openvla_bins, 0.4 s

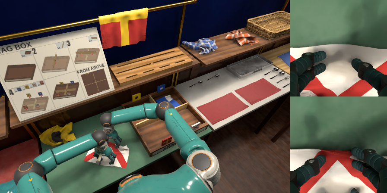R -200 284 1104, -3 70 71, 98 16 -12, 42, tips 0 -30 146, 12 29 147, -12 30 147. L -221 357 1041, -1 69 72, -98 -15 13, 42, tips 0 30 145, 12 -29 146, -12 -29 146. Base. Camera 1795, 2 -70 -71

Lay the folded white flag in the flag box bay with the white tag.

128 134 130 128 128 128 85 128 128 128 128 128 128 128 127 128 128 128 128 128 128 128 85 128 128 128 128 127 129 128 128 128 128 128 128
